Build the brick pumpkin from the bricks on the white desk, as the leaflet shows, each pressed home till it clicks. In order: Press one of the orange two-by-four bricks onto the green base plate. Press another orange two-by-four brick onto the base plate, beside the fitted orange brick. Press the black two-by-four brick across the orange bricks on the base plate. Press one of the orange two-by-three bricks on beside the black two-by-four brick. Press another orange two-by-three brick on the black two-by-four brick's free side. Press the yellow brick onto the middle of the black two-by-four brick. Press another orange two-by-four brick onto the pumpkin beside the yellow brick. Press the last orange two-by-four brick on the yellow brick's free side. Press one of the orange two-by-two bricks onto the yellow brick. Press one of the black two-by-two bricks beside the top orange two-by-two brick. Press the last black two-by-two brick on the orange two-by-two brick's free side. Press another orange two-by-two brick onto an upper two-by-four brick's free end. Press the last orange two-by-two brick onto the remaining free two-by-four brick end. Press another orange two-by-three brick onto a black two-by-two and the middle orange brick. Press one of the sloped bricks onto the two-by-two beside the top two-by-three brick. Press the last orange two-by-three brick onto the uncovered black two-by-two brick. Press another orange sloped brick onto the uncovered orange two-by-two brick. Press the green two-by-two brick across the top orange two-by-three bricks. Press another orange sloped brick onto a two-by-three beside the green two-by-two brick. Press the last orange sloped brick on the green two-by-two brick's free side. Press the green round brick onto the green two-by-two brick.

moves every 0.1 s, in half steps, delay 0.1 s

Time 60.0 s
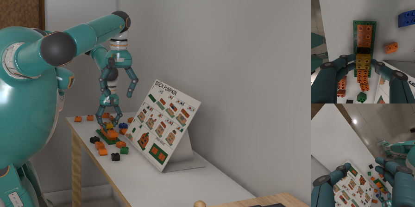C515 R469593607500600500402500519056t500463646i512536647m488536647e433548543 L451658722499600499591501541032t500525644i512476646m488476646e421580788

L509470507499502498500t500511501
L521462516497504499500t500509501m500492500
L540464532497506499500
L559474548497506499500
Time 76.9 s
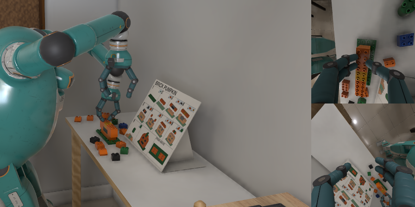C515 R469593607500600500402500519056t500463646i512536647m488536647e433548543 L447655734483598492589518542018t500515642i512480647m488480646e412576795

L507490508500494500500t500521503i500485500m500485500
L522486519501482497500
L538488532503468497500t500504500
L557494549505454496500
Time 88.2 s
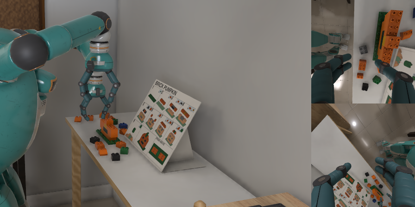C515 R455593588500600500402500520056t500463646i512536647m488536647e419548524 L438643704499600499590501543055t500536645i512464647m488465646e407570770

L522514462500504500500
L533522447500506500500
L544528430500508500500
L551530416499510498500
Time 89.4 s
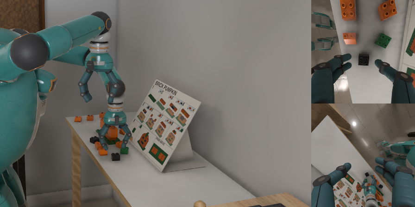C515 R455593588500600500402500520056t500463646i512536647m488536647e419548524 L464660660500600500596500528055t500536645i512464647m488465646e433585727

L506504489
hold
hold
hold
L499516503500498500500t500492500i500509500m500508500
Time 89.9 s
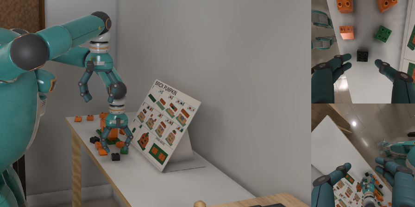C515 R455593588500600500402500520056t500463646i512536647m488536647e419548524 L465661657500600500596500526055t500536645i512464647m488465646e434586723

L497534503t500488500i500512500m500511500
L497538503500498500500t500488500i500512500m500512500
L500528500t500488500i500513500m500511500
L500516500t500489500i500512500m500511500
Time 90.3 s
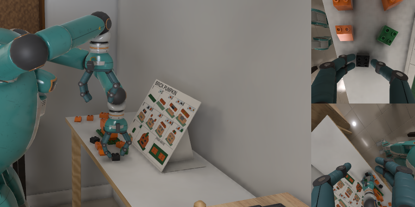C515 R455593588500600500402500520056t500463646i512536647m488536647e419548524 L465667658500600500596500528032t500525645i512476647m488475646e433589723

Lt500499499i500501499m500501500
Lt500496498i500502498m500501499
Lt500492496i500505497m500504498
L501496502
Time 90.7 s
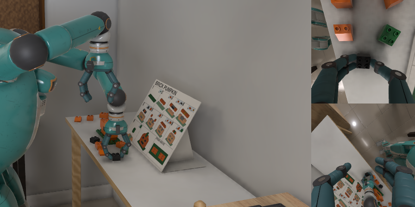C515 R455593588500600500402500520056t500463646i512536647m488536647e419548524 L465668658500600500596500528028t500523645i512478647m488477646e433590723

L498486505t500491497i500507498m500506498
L496474519500498500500t500492498
L494468534500496500500
L491462559500496500500
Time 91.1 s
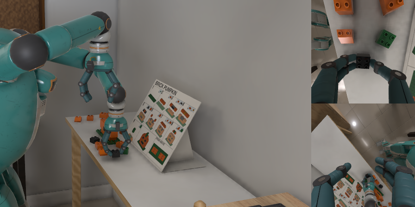C515 R455593588500600500402500520056t500463646i512536647m488536647e419548524 L464664661500600500596500529027t500522645i512478646m488478646e433588725

L487458578501494502500
L484460592499492503500
L482462599498492501500
L481464601500492500500
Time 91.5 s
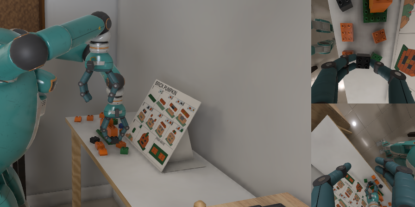C515 R455593588500600500402500520056t500463646i512536647m488536647e419548524 L461656678500600499594500533027t500522645i512478646m488478646e429582741

L481464601501494502500
L481468601501494502500
L483472601501492502500e444464571
L485478589501492502500
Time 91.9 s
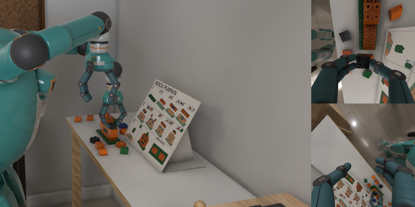C515 R455593588500600500402500520056t500463646i512536647m488536647e419548524 L457648700500600499592500538027t500522645i512478646m488478646e418576760

L487482571500494500500
L491488549
L496494529
L499498513503498501500
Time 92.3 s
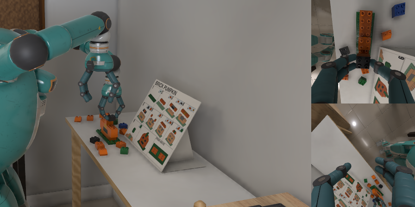C515 R455593588500600500402500520056t500463646i512536647m488536647e419548524 L454645714500600499591500541027t500522645i512478646m488478646e408571770

hold
hold
L501508497498500501500
L501516497t500493498i500506499m500505499
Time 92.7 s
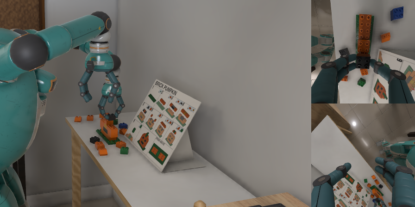C515 R455593588500600500402500520056t500463646i512536647m488536647e419548524 L454645715500600500591500542027t500522645i512478646m488478646e407570771

L499524498t500494498i500505499
L500524500m500504499
L499520503t500495499
L499514503
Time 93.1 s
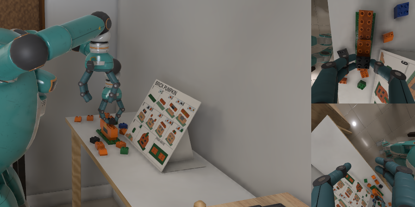C515 R455593588500600500402500520056t500463646i512536647m488536647e419548524 L454649715499600499591501542028t500522645i512478647m488477646e407573770

L500510500i500504499m500504499
L500508500m500503499
Lt500496498
Lt500496499i500503499
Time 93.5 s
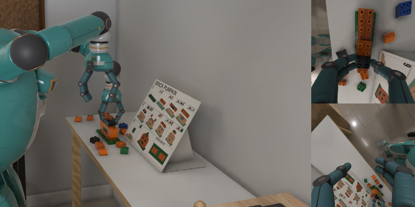C515 R455593588500600500402500520056t500463646i512536647m488536647e419548524 L454651715500600499591501542028t500523645i512478647m488477646e407574770

hold
Lt500494499i500505499m500504499
Lt500490497i500508498m500507498
L500508500t500481492i500516495m500515495
L500514500t500471486i500523491m500523491
L500520500
L498526501i500524491m500524491
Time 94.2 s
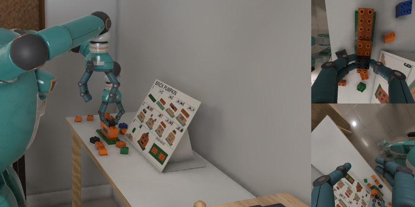C515 R455593588500600500402500520056t500463646i512536647m488536647e419548524 L454652715500600499591500542025t500521644i512478646m488478646e407574770

Lt500472486
L498520501t500471486i500525491
Lt500470485
Li500525490
L497518499t500477490i500520493m500518494
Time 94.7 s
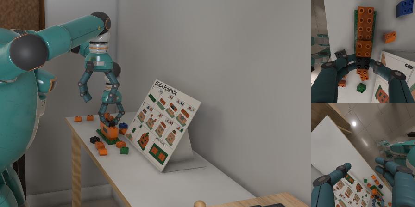C515 R455593588500600500402500520056t500463646i512536647m488536647e419548524 L455653715500600499591501542025t500520644i512478646m488478645e407575770

L497512499t500492497i500507498m500507498
L498504501t500501500i500499500m500499500
L500500500t500502500i500498500m500498500
L500496500t500502500i500497500m500497500
L499492498500502500500t500503500i500496500m500496500
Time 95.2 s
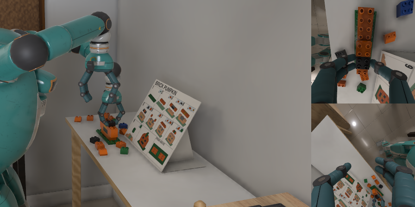C515 R455593588500600500402500520056t500463646i512536647m488536647e419548524 L454653715499600499591501542030t500523644i512476646m488476645e407575770

L497486499t500513501i500489501m500488501
L495478498500510500500t500513501m500490501
L492472495500520500500t500510501
L485474489500534500500i500496500m500497500
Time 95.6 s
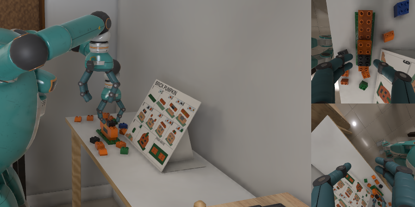C515 R455593588500600500402500520056t500463646i512536647m488536647e419548524 L454649715499600499593501537051t500535645i512467647m488466646e407573771

L477480485500546500500
L472490483500558500500
L471500481500564500500e502492499
L469516480500566500500e503500497
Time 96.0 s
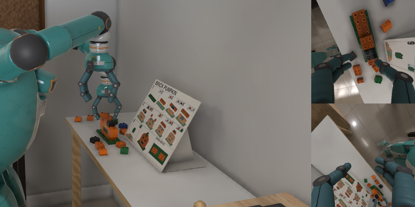C515 R455593588500600500402500520056t500463646i512536647m488536647e419548524 L449645712500600500600500500055t500537645i512464647m488465646e406571771

L469530480500566500500e505512496
R500500500 L469544480498566501500e506522493
L469552480498564501500
L474546482500556500500
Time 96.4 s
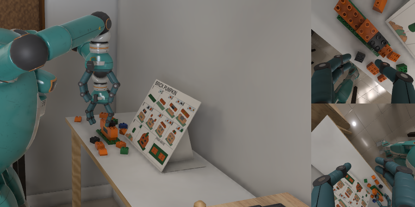C515 R455593588500600500402500520056t500463646i512536647m488536647e419548524 L442652707500600500588500453055t500537645i512464647m488465646e407573770

L477542485500546500500
L484530491500530500500
L492518495500518500500
L497508497
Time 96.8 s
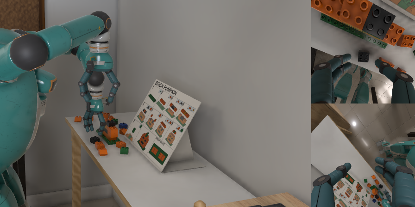C515 R455593588500600500402500520056t500463646i512536647m488536647e419548524 L438660705500600500570500429055t500537645i512464647m488465646e408578769

hold
hold
hold
L502516499t500492500i500509500m500508500
L504532499t500488500i500512500m500512500
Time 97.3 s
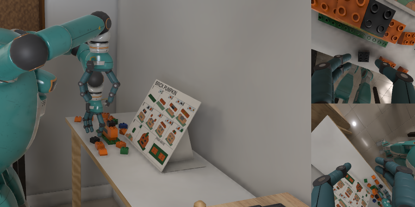C515 R455593588500600500402500520056t500463646i512536647m488536647e419548524 L438661704500600500569500427055t500537645i512464647m488465646e409578769

L504536499t500488500i500512500m500512500
L502530499t500488500i500513500m500512500
L502516499t500488500i500512500m500511500
L500506500t500498499i500502499m500501500
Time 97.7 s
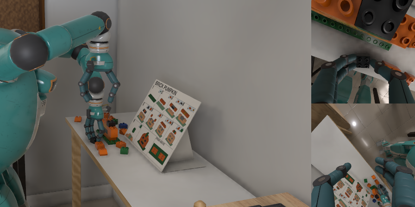C515 R455593588500600500402500520056t500463646i512536647m488536647e419548524 L438668704500600500569500427028t500523646i512478647m488478647e409582767

Lt500496498i500503498m500502499
L500502500t500492496i500506497m500505497
L500494500500498500500t500492497
L501484502499496498500t500491497i500508498m500507498
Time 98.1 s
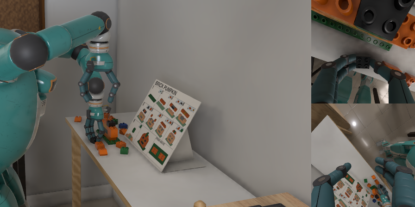C515 R455593588500600500402500520056t500463646i512536647m488536647e419548524 L438668704500600500569500428027t500522645i512478647m488478646e409583767

L503468507499488498500
L506452517500478500500
L511436528501464502500e482454520
L514426535500450500500e477448524
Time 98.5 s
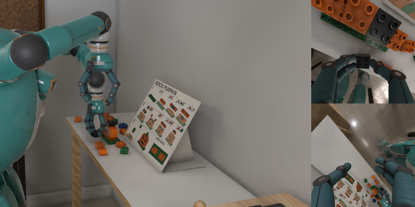C515 R455593588500600500402500520056t500463646i512536647m488536647e419548524 L439660707500600500577500437027t500522645i512478647m488478646e408579770

L516430543500440500500e471452526
L516442547501436502500
L519456550500434500500
L517476551500434500500
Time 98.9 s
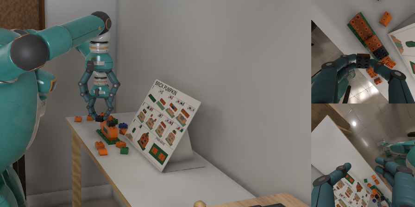C515 R455593588500600500402500520056t500463646i512536647m488536647e419548524 L443645716500600500597500477027t500522645i512478647m488478646e402569775

L517490549500434500500
L517500545500438500500
L515504539500448500500
L511506530503458501500
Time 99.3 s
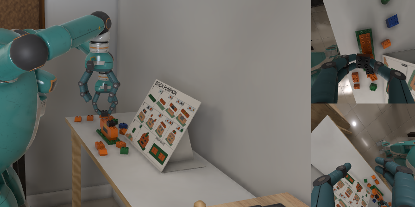C515 R455593588500600500402500520056t500463646i512536647m488536647e419548524 L446644726500600499597500524027t500522645i512478647m488478646e396567778

L507506519502472499500
L504506509500486500500
hold
hold
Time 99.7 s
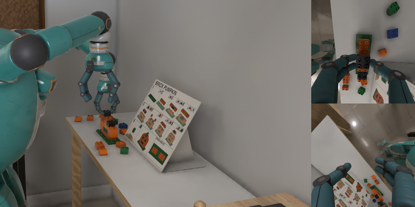C515 R455593588500600500402500520056t500463646i512536647m488536647e419548524 L448644730500600500591500542027t500522645i512478647m488478646e394567779

hold
L500508500t500496499i500504499m500503499
L499516503499502503500t500499500i500501500m500501500
L500524500t500499500e505504496
L501526497i500501500m500501500
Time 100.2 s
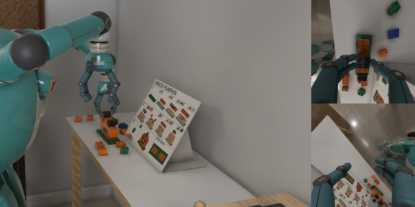C515 R455593588500600500402500520056t500463646i512536647m488536647e419548524 L447646730499600500591501541028t500523645i512478647m488478646e394568779

L501520497
L499516498
L502508499
L500508500
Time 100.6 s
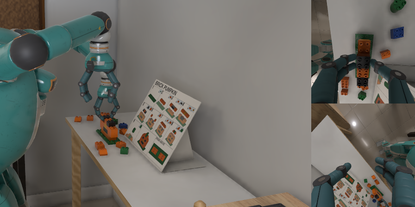C515 R455593588500600500402500520056t500463646i512536647m488536647e419548524 L448651730499600499591501541029t500523646i512477647m488477646e396570778

L500506500t500497499i500502499
Lm500502499
hold
Lt500497499i500503499m500503499
L500502500t500494498i500505499
L500508500t500483494i500513496m500512497
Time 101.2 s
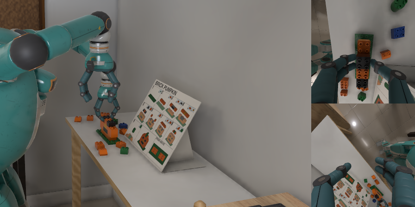C515 R455593588500600500402500520056t500463646i512536647m488536647e419548524 L448652730499600499591501541029t500523645i512477647m488477646e396570778

L500514500t500473488i500521492m500520493
L500520500t500470485i500524490m500524491
L498524501t500471486i500524491m500523491
L498520501
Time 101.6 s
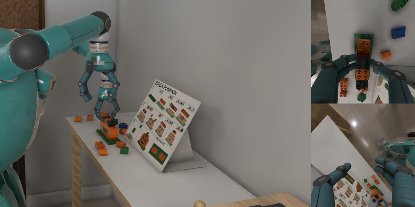C515 R455593588500600500402500520056t500463646i512536647m488536647e419548524 L448653730499600500591501541025t500521644i512478646m488479646e396571778

Lt500471486
hold
hold
L498510501t500477490i500519494m500518494
L498504501t500492498i500507499m500506499
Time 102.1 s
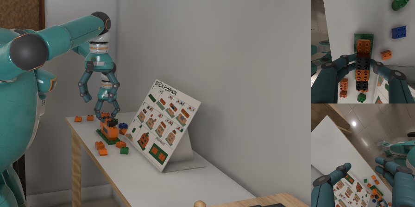C515 R455593588500600500402500520056t500463646i512536647m488536647e419548524 L448653730499600499591501541025t500521644i512479646m488479645e396571778

L498500501t500501500i500499500m500499500
L498498501t500502500i500498500m500498500
L500494500t500502500i500497500m500497500
L499488503500498500500t500503500i500496500m500496500
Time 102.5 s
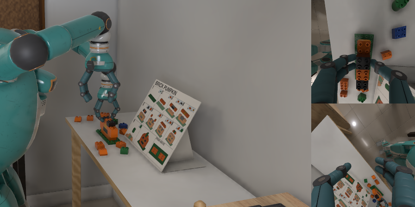C515 R455593588500600500402500520056t500463646i512536647m488536647e419548524 L448653730499600499591501541030t500524645i512477646m488477646e396571778

L493484515500490500500t500513500i500489500m500488500
L484486532500480500500m500489501
L473494553500468500500i500492501
L465504571500456500500t500504501
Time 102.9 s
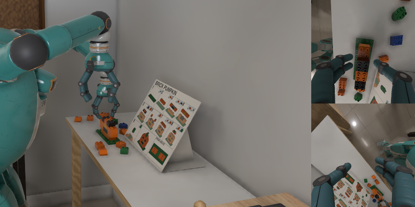C515 R455593588500600500402500520056t500463646i512536647m488536647e419548524 L445650735499600499587501550051t500535645i512467646m488467646e392569780

L456516587500446500500i500498500
L453522595500440500500
L450526598502438499500
L450526598502438499500
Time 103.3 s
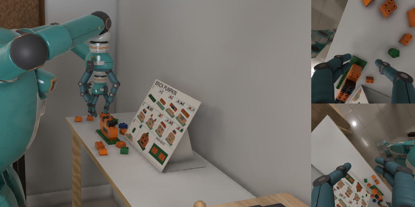C515 R455593588500600500402500520056t500463646i512536647m488536647e419548524 L436653754500600499559501581056t500537646i512465646m488465647e377565786

L450526598500438500500
L453524595500440500500
L459520584503448501500e468480501
L466518569503456501500
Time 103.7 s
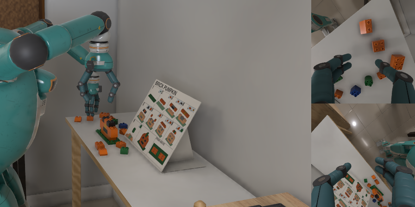C515 R455593588500600500402500520056t500463646i512536647m488536647e419548524 L425658775500600500517500599056t500537646i512464646m488465647e364561788

L477512547500470500500
L485506527500482500500
L494504511
L499502503
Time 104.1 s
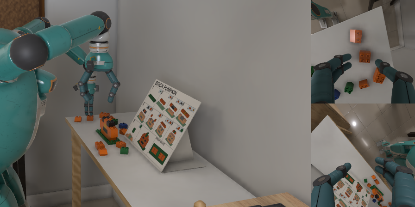C515 R455593588500600500402500520056t500463646i512536647m488536647e419548524 L421661784500600500497500600056t500537646i512464646m488465647e360559788

hold
hold
L501516502t500491500i500508500m500508500
L500532504t500488500i500512500m500512500
L500536504t500487500i500512500m500512500
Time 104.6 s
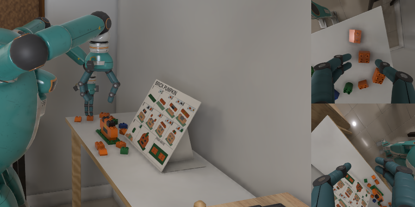C515 R455593588500600500402500520056t500463646i512536647m488536647e419548524 L421662784500600500497500600053t500536646i512466646m488466647e361560788

L501530502t500487500i500512500m500512500
L500516500t500488499i500512500m500512500
Lt500497499i500501500m500502500
Lt500495497i500503498m500503498
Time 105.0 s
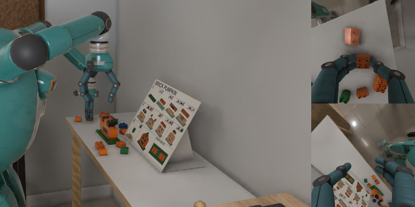C515 R455593588500600500402500520056t500463646i512536647m488536647e419548524 L421668785500600500497500600028t500523647i512478647m488478647e363563788

Lt500491496i500505497m500506497
L500496500
L503488497500502500500t500491497i500507498m500507498
L508476486500510500500
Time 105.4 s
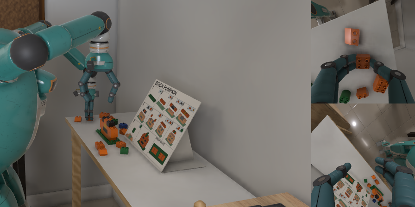C515 R455593588500600500402500520056t500463646i512536647m488536647e419548524 L421668785500600500497500600027t500522645i512478646m488478647e362563788

L515468473500520500500
L523464455500534500500
L531462437500544500500
L539462423500552500500
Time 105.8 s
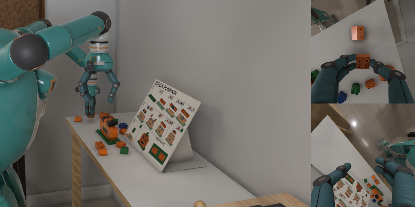C515 R455593588500600500402500520056t500463646i512536647m488536647e419548524 L424661779500600500512500599027t500522645i512478646m488478647e363561788

L541464418500560500500
L542464415500562500500
L542466415500562500500
L542466415500560500500e559506486
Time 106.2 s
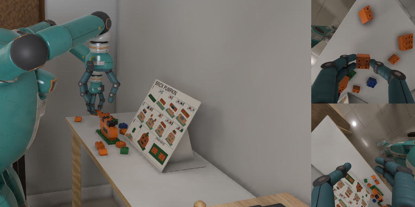C515 R455593588500600500402500520056t500463646i512536647m488536647e419548524 L433653762500600500553499585027t500522645i512478646m488478647e370562787

L541468416498558501500
L537472428498552501500
L529482442500542500500
L521486460500528500500
